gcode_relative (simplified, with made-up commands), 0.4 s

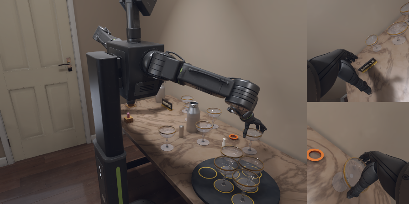R 552 -294 105, 7 0 -100, 99 -10 7, 81, tips 6 -12 102, 19 89 102, 2 90 102, -12 88 101, -24 97 79. L 389 414 232, 0 0 -100, -100 0 0, 81, tips 13 10 103, 18 -89 104, 3 -90 105, -11 -90 102, -24 -88 86. Base. Camera -381 -951 675, 45 82 -35, 87 -49 -2

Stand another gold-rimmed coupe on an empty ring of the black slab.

T1 G91 G1 X0.0 Y0.0 Z0.0 A0.0 B0.0 C0.0 S73.3
T1 M100 (thumb) -5.5 9.6 1.0
T1 M100 (index) 0.4 -4.5 0.9
T1 M100 (middle) 0.2 -2.4 0.8
T1 M100 (ring) -0.4 -5.9 0.4
